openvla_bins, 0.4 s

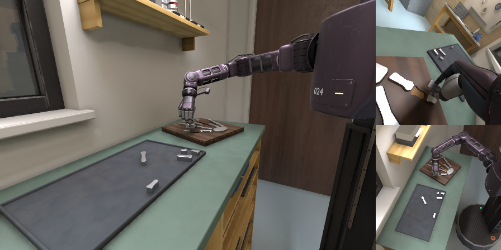R 11 -5 753, 1 96 26, -19 26 -95, 5, tips 13 25 105, 13 49 106, 5 37 58, -8 35 52, -18 33 47. Base. Camera 260, -2 -96 -26

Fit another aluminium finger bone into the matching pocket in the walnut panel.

139 132 137 129 118 126 0 128 128 128 128 128 128 128 128 128 128 128 128 128 128 128 128 128 128
